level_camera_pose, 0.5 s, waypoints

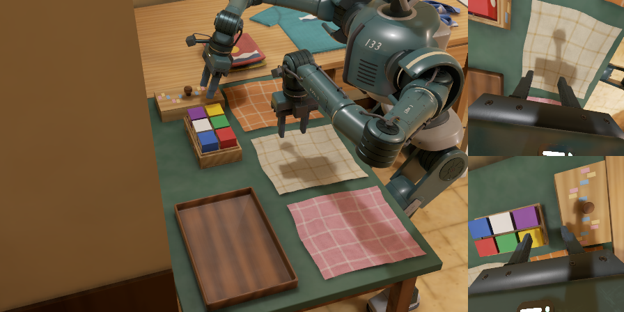R -107 939 1461, -32 94 -10, -29 0 96, 58. L 124 933 1241, -4 100 8, 96 1 29, 49. Base. Camera 1062, -2 63 77, 100 3 0
R473735615468594490471500596058 L531733560496600508596501529049 B500500500

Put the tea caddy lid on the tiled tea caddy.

R457740638500600501471499596049
